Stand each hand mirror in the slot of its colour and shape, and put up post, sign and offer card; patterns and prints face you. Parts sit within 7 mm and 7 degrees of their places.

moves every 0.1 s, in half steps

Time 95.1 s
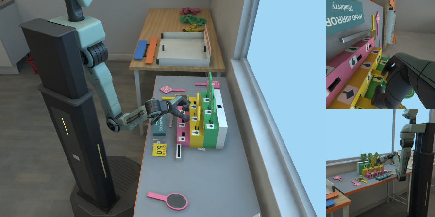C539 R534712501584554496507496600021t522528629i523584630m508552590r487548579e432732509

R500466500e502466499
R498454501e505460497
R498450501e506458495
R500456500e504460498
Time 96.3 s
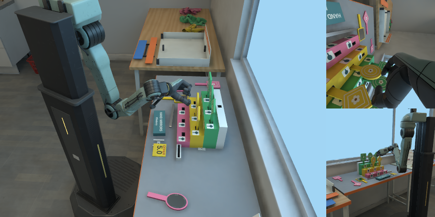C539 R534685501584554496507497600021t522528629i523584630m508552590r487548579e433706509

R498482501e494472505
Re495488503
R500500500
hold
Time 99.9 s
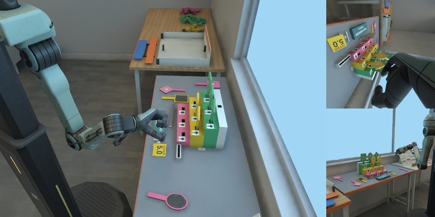C539 R503683438584554494510497599021t522528629i523584630m508552590r487548579e401703449

hold
R499502498
R502510490501500506500
R504524480503502512500
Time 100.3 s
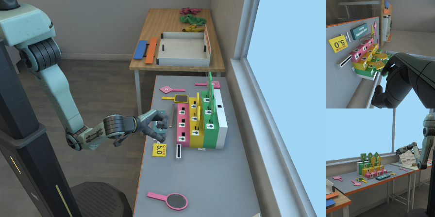C539 R503684436582557494510496599021t522528629i523584630m508552590r487548579e401703448

R508542465505504520500
R510558451505504529500
R509568443507506534500
R508570441508506536500
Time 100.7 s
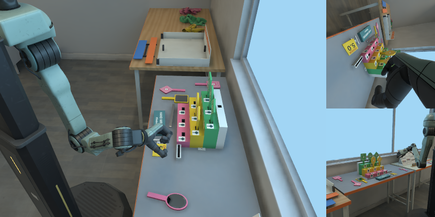C539 R504699425567574495515494599021t522528629i523584630m508552590r487548579e407701443

R507572439506506537500
R508572441506508537500
R508572441508508536500
R506572442508508536500
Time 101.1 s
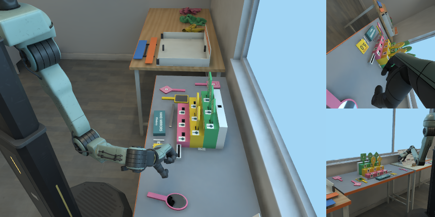C539 R505716412544590498521492597021t522528629i523584630m508552590r487548579e415696435

R503566444506506537500
R500558447503506536500
R493552452503504536500
R490550459505504535500
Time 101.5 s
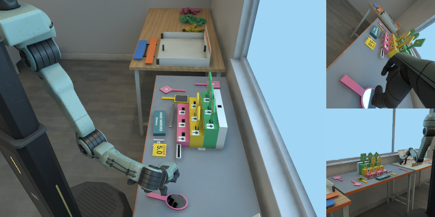C539 R503730401517598501526494596021t522528629i523584630m508552590r487548579e425689426

R486552469504502531500
R482554480503498525500
R485544491502498514500
R491528500501500506500
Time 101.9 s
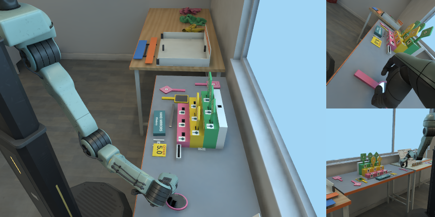C539 R499740397501600504527496596021t522528629i523584630m508552590r487548579e430683421

R496514502499500503500
hold
R500500500
hold
R500502500
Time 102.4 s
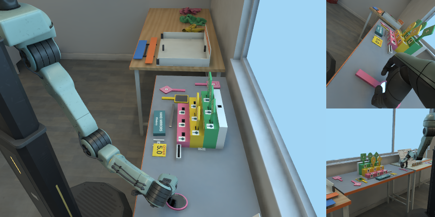C539 R499741398501600504527496596021t522528629i523584630m508552590r487548579e430683421

R500514500
R500528500
R500532500
R500528500
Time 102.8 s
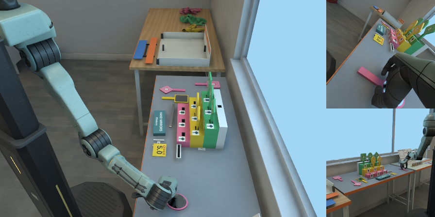C539 R499746398501600504527496596021t522528629i523584630m508552590r487548579e431683420

R500520500
R500514500
hold
hold
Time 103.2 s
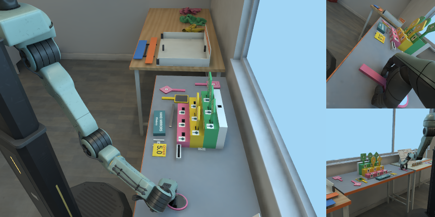C539 R499749397501600503527496596020t522528628i523584630m508552590r487548579e431683420

hold
Rt500503500i500497500
Rt500505500i500495500
hold
Ri501495500
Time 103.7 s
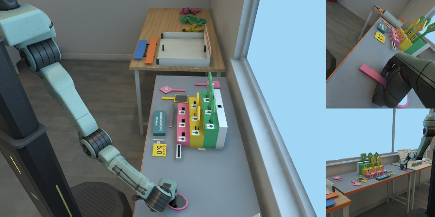C539 R499750398501600504527496596014t522533628i523580630m508552590r487548579e431683420

Ri501495501
R500502500t500501501
Rt500502500i500495500
Rt500503500i500495500
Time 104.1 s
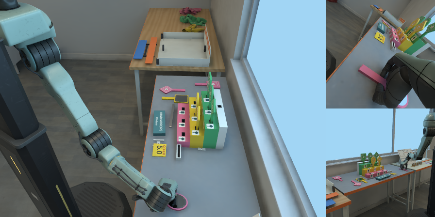C539 R499750398501600504527496596009t522534628i524574630m508552590r487548579e431683420

Rt500504500i500495500
Rt500501500i500499500
Rt500505498i501495497m500500497r500500498
Rt501509496i502492495m500499496r500500496
R500500500t501510496i502491495
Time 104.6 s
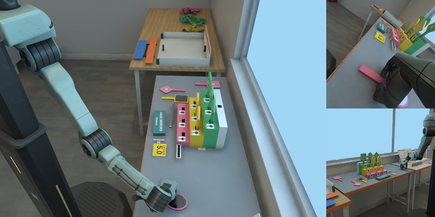C539 R499750397501600504527496596007t523536628i524573630m508552587r487548577e431683420

R500494500t501510496i502489495m500500496r500500496
R499484503m500500496r500500497
R498476501m500500496r500500497
R500470500m500500496r500501497
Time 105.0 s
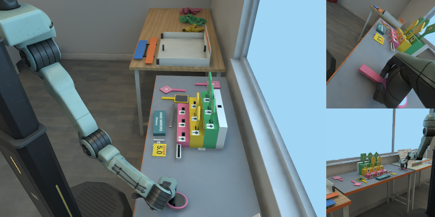C539 R499746398501600504527496596006t523537628i524573630m508552582r487548573e430683421

R500464500
R500472500m500500496r500501497
R500488500
Rm500501497r500501497
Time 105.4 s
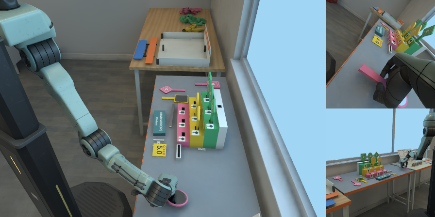C539 R499741398501600504527496596006t523537628i524573630m508552578r487550569e430683421

hold
hold
R504484500499500498500m500502499r500502499
R509468505499500494500
R515462524499496483500
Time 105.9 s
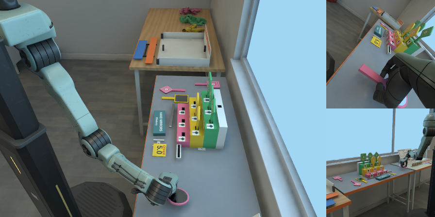C539 R500738398503600503527496596007t523537628i524573630m508554576r487552567e430684421

R521464545496492473500
R522474562496488469500
R518486573497486466500
R516492583497484466500
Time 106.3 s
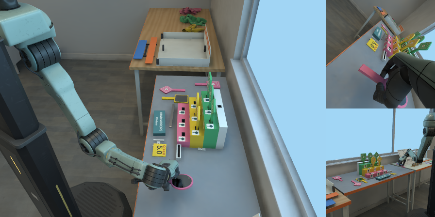C539 R506732411525597502518494598008t523537628i524573630m508554576r487552567e424691430

R513492589497484466500
R511490594499486465500
R511488601500488467500
R510486603499490470500
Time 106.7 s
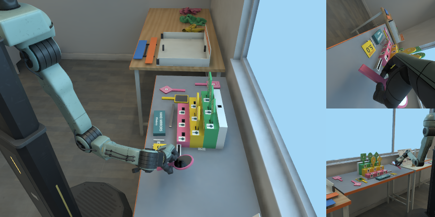C539 R510729432549587503505493600008t523537628i524573630m508554576r487552567e414698443

R510486603500492471500
R512484602501494473500
R512482602499494474500
R513482604499494474500
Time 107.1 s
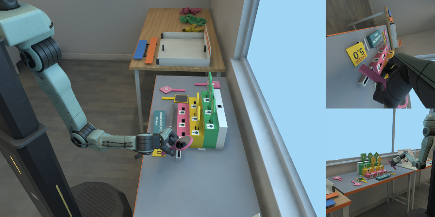C539 R513725455565576505499495600008t523537628i524573630m508554576r487552567e404703453

R513482604500496476500
R514482602501498478500
R514482602501498478500
R514480602501496478500
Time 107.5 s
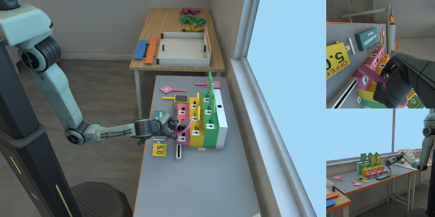C539 R517720478577564506496496600008t523537628i524573630m508554576r487552567e396704460

R515480603498498477500
R515482603498500477500
R516484605501500478500
R522484604501502478500
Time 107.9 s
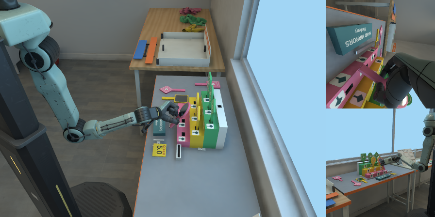C539 R521716501587550505495498600008t523537628i524573630m508554576r487552567e392705463

R526486603498506477500
R529488601500506476500
R532488602500506476500
R533490604501506473500
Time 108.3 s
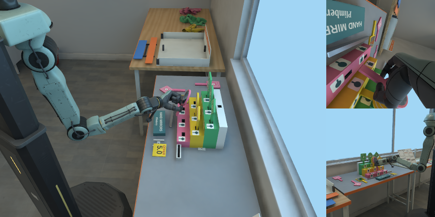C539 R527712523594534500500500600008t523537628i524573630m508554576r487552567e395704466

R529494601503504474500
R526508589502502477500
R520522572502500481500
R513528542501500488500
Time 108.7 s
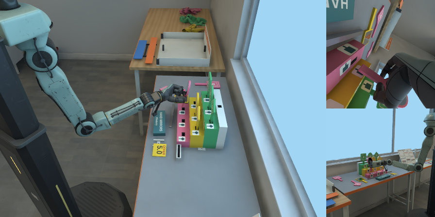C539 R533713543598517498503498600008t523537628i524573630m508554576r487552567e401703472

R508526516
R503516503
hold
hold
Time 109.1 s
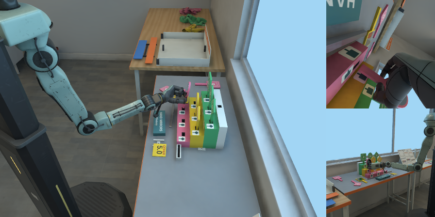C539 R534716545599515498503498600008t523537628i524573630m508554576r487552567e402703473

hold
hold
hold
R502500499
hold
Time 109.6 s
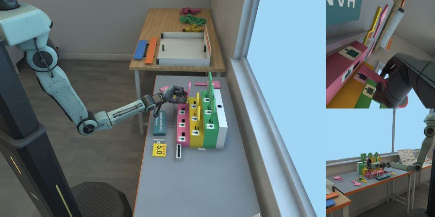C539 R534716545599516498503498600008t523537628i524573630m508554576r487552567e403703473

hold
hold
R500506500501500502500
R502514499502498504500
R501520497
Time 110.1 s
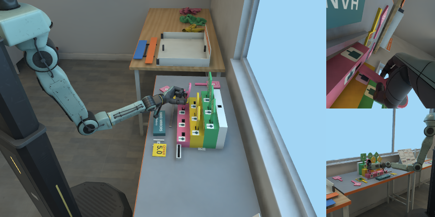C539 R534718544599517499502497600008t523537628i524573630m508554576r487552567e403703473

R501520497499500503500
R500514500
hold
hold
hold
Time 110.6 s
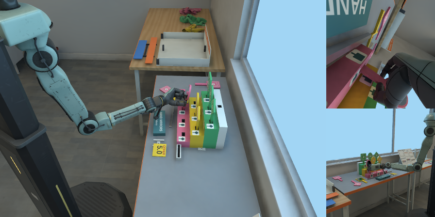C539 R534721544598518498502497600008t523537628i524573630m508554576r487552567e403703473

R496506500
R492512502499500503500
R490514502500500504500
R489514501500500504500
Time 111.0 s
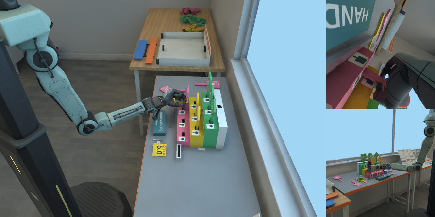C539 R533723545598520498502497600008t523537628i524573630m508554576r487552567e402703473

R487516500500500504500
R487514501501500506500
R494512501501500506500
R498510501t500508497i501492496
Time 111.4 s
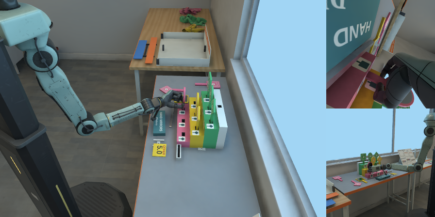C539 R531726545597524498502497600008t523537628i524573630m508554576r487552567e401703473

R500510500500500504500t500503499i500497499
R500508500t500499500i500501500
R499502498502500504500
R497498499501500502500i500499500
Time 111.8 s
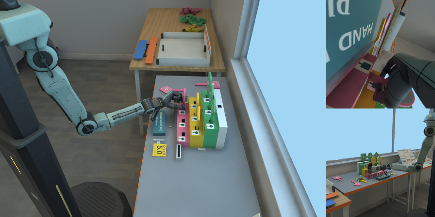C539 R531728545597526499502497600010t523536629i524574631m508554576r487552567e402703473

R491496500i500499500
R485496500t500498500i500501500
R476494500t500494501i500507499m500500501r500499501
R474492501t500492500i499510499m500499506r500498506
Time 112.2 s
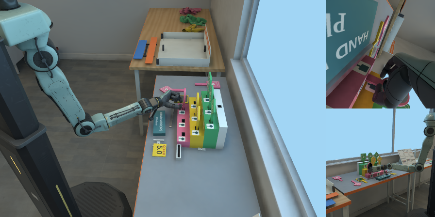C539 R527727545597526499502497600015t523532629i524578630m508554576r487552568e399704472

R485496500t500495500i499508500m500498509r500497508
R496498500t499499500i499503500m500498509r500497508
Rm500500507r500499506
Rt500501500m500500505r500500504
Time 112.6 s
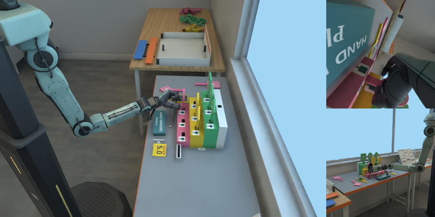C539 R525726545597526499502497600020t522529629i523583630m508553587r487549577e397704471

Rr500500503
hold
hold
hold
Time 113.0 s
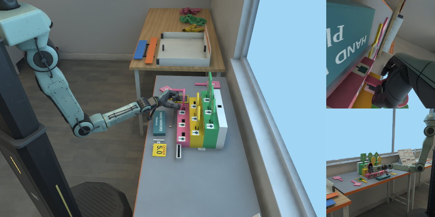C539 R525726545597526499502497600019t522529629i523583630m508552589r487548579e397704471

hold
hold
hold
hold
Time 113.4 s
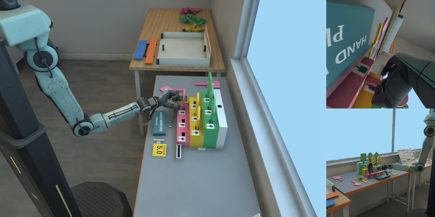C539 R525726545597526498502497600019t522529629i523583630m508552589r487548579e397704471

hold
hold
hold
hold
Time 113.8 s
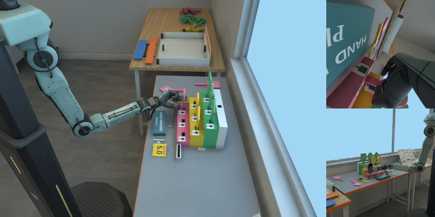C539 R525726545597526498502497600019t522529629i523583630m508552589r487548579e397704471

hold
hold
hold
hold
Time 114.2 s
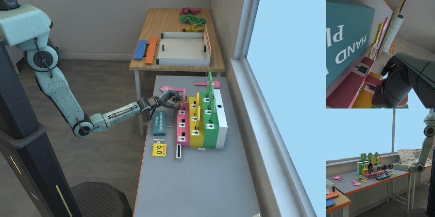C539 R525726545597526498502497600019t522529629i523583630m508552589r487548579e397704471

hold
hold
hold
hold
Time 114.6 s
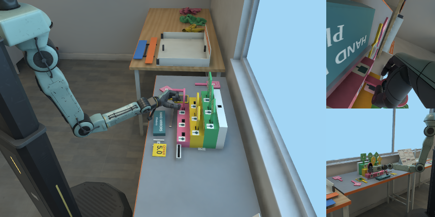C539 R525726545597526498502497600019t522529629i523583630m508552589r487548579e397704471

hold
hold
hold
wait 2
R486496502t500499500i500501500
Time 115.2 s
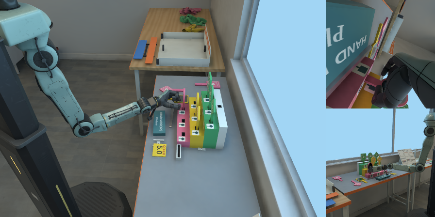C539 R525726545597526498502497600019t522529629i523583630m508552589r487548579e397704471

R470490507501500502500t500496500i500505500
R454478528504496509500t499492502i499508502
R446466549509494515500t497490508i498509507
R462460570513494523500t496489513i497509512
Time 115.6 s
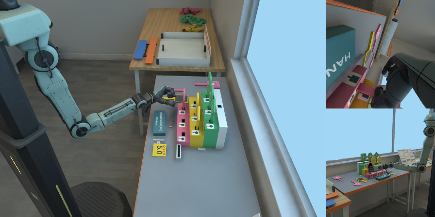C539 R516722551595532502500494600030t522522631i522591633m508552589r487548579e393704470

R486460584512494530500t498490515i498511516
R511458590510494531500t500490512i499507512
R531460587507496530500t502489507i500507506
R550456574505496531500t502489503i500510502
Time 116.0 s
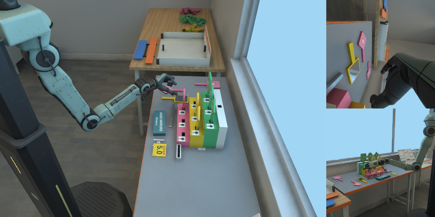C539 R517714570585552508499486599050t520508648i519602649m508552589r487548579e406701481

R562448557503496530500t502492501
R568438528501496530500
R568430499501498535500t498498500
R558430469499498536500
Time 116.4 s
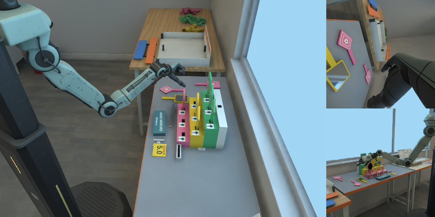C539 R531702577570571510501485599062t521501649i519611650m508552589r487548579e427689494

R544436447499496536500
R526450437499496536500
R515462438496498535500
R506476442494498536500
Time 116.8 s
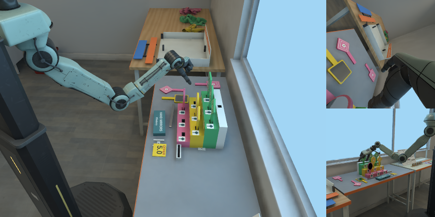C539 R537691565549587510502487599062t519500649i519611650m508552589r487548579e443679493

R502488448495498537500
R500496456495498537500
R495500460494500536500
R493504466494500536500
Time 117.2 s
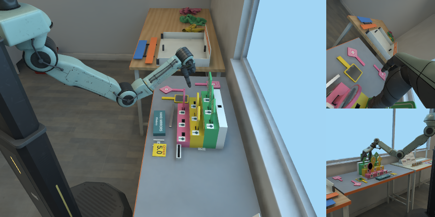C539 R535690554523597507504492600062t519500649i519611650m508552589r487548579e453671490

R490508469494500536500
R488512470494500536500
R487516473494500536500
R489526476495500531500
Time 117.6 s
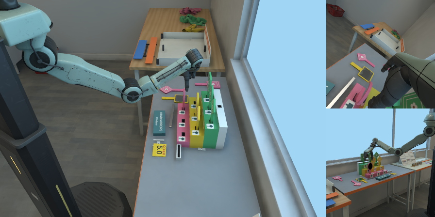C539 R532692547496600503505497600062t519500649i519611650m508552589r487548579e460664489

R489534481497502526500
R490534489497502517500
R496528495
R497516499
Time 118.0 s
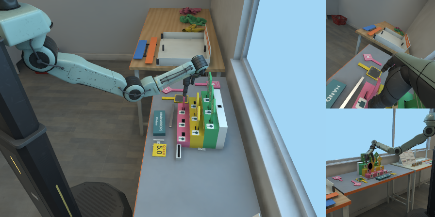C539 R529699544483598501506500600062t519500649i519611650m508552589r487548579e462662488

R500506500500500500500
hold
hold
R500512500
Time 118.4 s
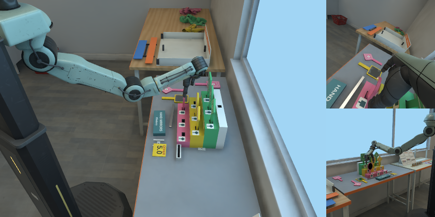C539 R529700544483598501506500600062t519500649i519611650m508552589r487548579e462662488

R500526500
R498532501
R500530500499498498500
R500530500
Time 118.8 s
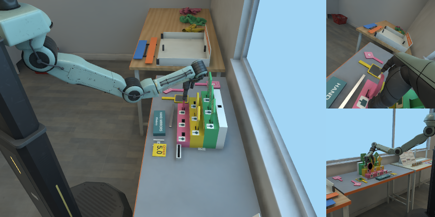C539 R529707544483599501506500600062t519500649i519611650m508552589r487548579e461663487

R500528500
R498522501
R500514500
R500506500
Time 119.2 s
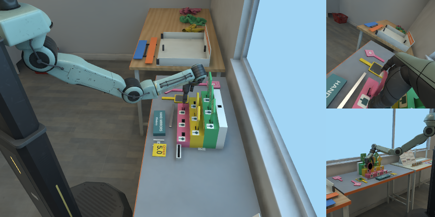C539 R529712544483599500505501600062t519500649i519611650m508552589r487548579e461664487

R499502498
Ri500499500
Rt500504500i500496500
hold
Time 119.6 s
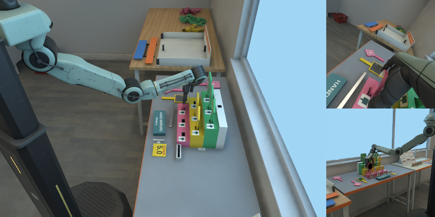C539 R529712544483599500505501600061t519501649i519610650m508552589r487548579e461664487

Ri500496500
Rt500504500i500496500
Ri500496500
Rt500504500i500496500
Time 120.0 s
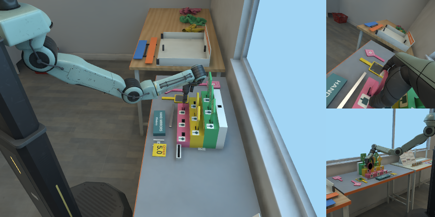C539 R529712544483599500505501600053t520506649i519604650m508552589r487548579e461664487

Rt500503500i500496498
Rt500504500i500496496
Rt500499500i500499500
Rt500505500i500495502m500500499r500500499
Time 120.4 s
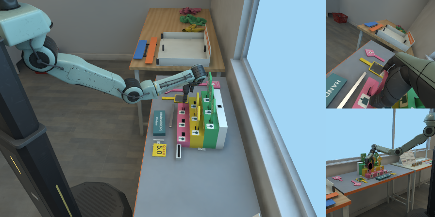C539 R529712544483599500505501600051t520507649i519602648m508552589r487548579e461664487

Rt500510500i501490502m500500496r500500496
R500498500t500513500i501487501
R500492500i501488500m500500496r500500496
R500484500t501513499i501487498m500500496r500500497
